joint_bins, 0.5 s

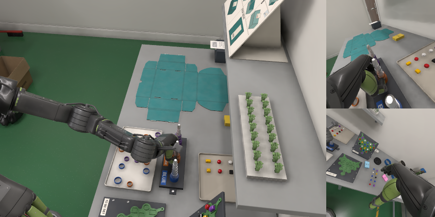R joints 120 36 -81 109 -94 96 -107, 445 -103 334, 0 0 -100, 100 0 0, 96, tips 15 -12 123, 21 106 124, 4 106 125, -13 107 122, -28 104 102. L joints 57 23 -42 65 -3 -102 115, 645 360 42, 37 15 -92, 10 -99 -12, 12, tips 17 -27 107, 18 -64 109, 7 -43 69, -10 -41 61, -22 -40 55. Torso joints 348. Base. Camera 787 -288 913, -21 69 -69, 95 30 1

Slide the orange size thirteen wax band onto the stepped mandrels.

128 128 128 128 128 128 128 255 128 128 128 128 128 128 128 128 128 128 128 128 128 128 128 125 127 128 126 127 132 130 23 128 128 128 128 128 128 128 128 128 128 128 128 128 128 128 128 128 128 128
